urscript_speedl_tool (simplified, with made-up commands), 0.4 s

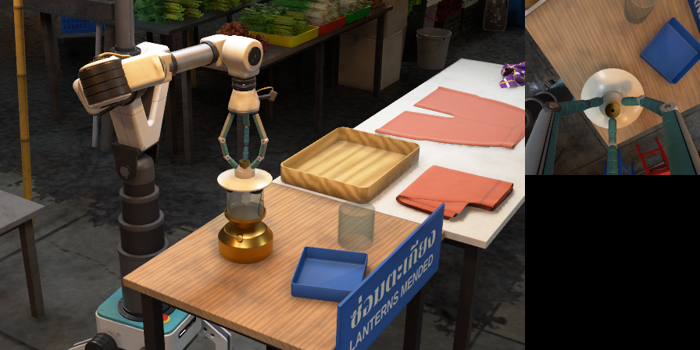R -48 827 1885, 0 100 0, -7 0 -100, 38, tips 0 -26 200, 22 13 199, -22 13 199. Base. Camera 1092, 0 42 91, 100 0 0

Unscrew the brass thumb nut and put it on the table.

speedl(in_tool([-0.001, -0.001, 0.000, 0.00, 0.00, -0.02]), a=5)
rq_move(218)
set_thumb([0.000, 0.020, 0.000])
set_index([-0.015, -0.008, 0.000])
set_middle([0.015, -0.008, 0.000])
set_base([0.000, 0.000, 0.000])
